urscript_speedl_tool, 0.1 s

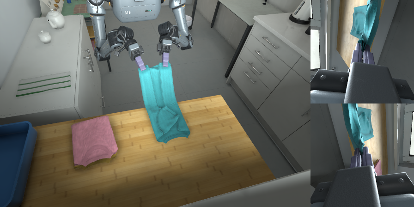R -50 564 698, 46 52 -73, 15 -85 -51, 6. L 70 564 732, -1 51 -86, -15 85 51, 6. Base. Camera 1600, 2 77 63, 100 -3 0

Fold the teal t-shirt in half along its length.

speedl(in_tool([0.000, 0.000, 0.000, 0.00, 0.00, 0.00]), a=5) # right
rq_move(238) # right
speedl(in_tool([0.000, 0.000, 0.000, 0.00, 0.00, 0.00]), a=5) # left
rq_move(239) # left
set_base([0.076, 0.000, 0.00])
